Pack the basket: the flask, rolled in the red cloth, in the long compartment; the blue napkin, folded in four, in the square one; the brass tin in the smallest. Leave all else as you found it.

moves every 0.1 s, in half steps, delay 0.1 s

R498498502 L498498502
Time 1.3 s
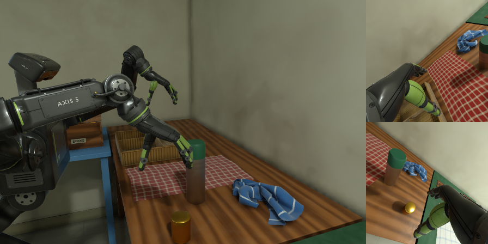C514 R486564399499600500597501523096t515488623i521606624m504606625r487607622l472604602e400528350 L475542514500600501403500476096t515512623i521394624m504394625r487393622l472396602e421541560

R498492502 L498492502
R498478502e500482500 L498478502e500480498
R498460502e500466500 L496462501e500464500
R498450502e500456500 L496452501e500454498
R498448502e500456502 L498450502e501454496
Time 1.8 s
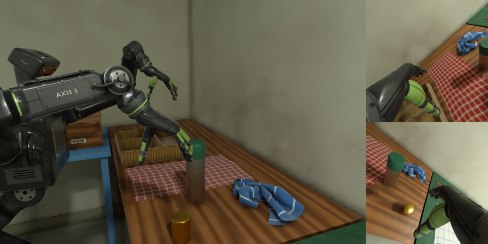C514 R486557399499600500597501523096t515488623i521606624m504606625r487607622l472604602e400521351 L475535514499600501403500476096t515512623i521394624m504394625r487393622l472396602e421534559

R498454502e500458500 L498454502e500458498
R498464502e500462498 L498464502e502464502
R498476502e501472496 L498476502e501474504
hold
hold
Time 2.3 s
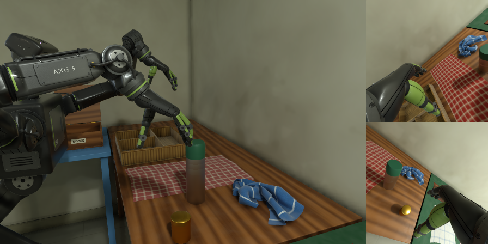C514 R486549399499600500597501523096t515488623i521606624m504606625r487607622l472604602e400513350 L475527514500600501403500476096t515512623i521394624m504394625r487393622l472396602e421526560

hold
hold
hold
R498496500
R499496494504502499500
R503498482512506500500
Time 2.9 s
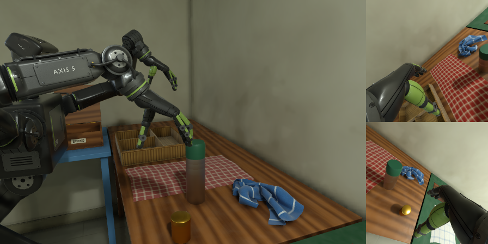C514 R486549398499600500597501523096t515488623i521606624m504606625r487607622l472604602e400513350 L475527514499600501403500476096t515512623i521394624m504394625r487393622l472396602e421526559

R505500468520510499500e489532482
R508504457529514498500e485546478
R513510451535516499500e490564474
R519520452540516502500e498578475
R526530461546514501500e505588481
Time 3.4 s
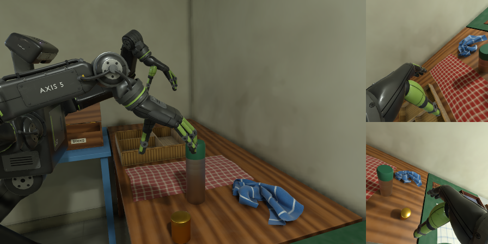C514 R489550390501598522599496513096t515488623i521606624m504606625r487607622l472604602e398525345 L475527514499600501403500476096t515512623i521394624m504394625r487393622l472396602e421526559

R532540476550510501500e514598486
R537544495550506503500e527596498
R544544517548502505500e542590506
R547546537544498506500e552588520
R550532556540494504500e558576529
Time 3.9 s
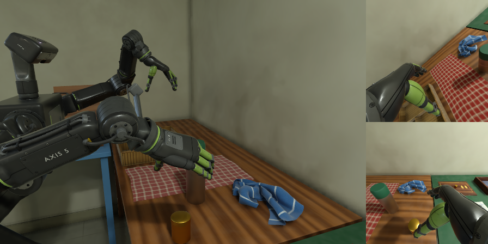C514 R500562389500575567600498503096t515488623i521606624m504606625r487607622l472604602e407555344 L475527514499600501403500476096t515512623i521394624m504394625r487393622l472396602e421526560

R549526568536492503500e558558533
R544518573528492502500e556544535
R536508570522492503500e550530534
R525502560516492502500e542522531
R517498547510494501500e531516525
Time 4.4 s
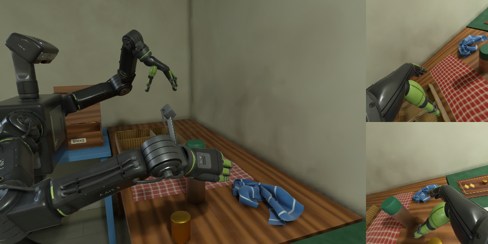C514 R512567408490553584599500511096t515488623i521606624m504606625r487607622l472604602e421566354 L475527514499600501403500476096t515512623i521394624m504394625r487393622l472396602e421526560

R508498527506496501500e516504513
R501498510e505502505
hold
hold
R498496502
